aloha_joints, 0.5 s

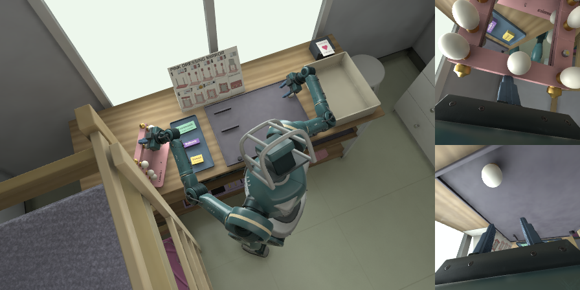R joints -41 43 65 80 87 -88 91, 190 -645 110, 49 25 -84, -60 79 -12, 54. L joints 64 -10 -45 53 -14 -78 -117, 712 30 286, 81 29 -51, -35 94 -3, 0. Torso joints 422. Base. Camera -21 467 1800, 22 -35 -91, -90 -43 -6
[1.117, -0.170, -0.781, 0.934, -0.244, -1.355, -2.050, 0.00, -0.717, 0.751, 1.132, 1.393, 1.518, -1.531, 1.581, 0.49, 0.422, 0.000, 0.000, 0.000]

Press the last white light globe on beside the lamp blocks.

[1.112, -0.181, -0.770, 0.856, -0.207, -1.335, -2.056, 0.00, -0.715, 0.836, 1.149, 1.106, 1.487, -1.539, 1.611, 0.49, 0.420, 0.000, 0.000, 0.000]
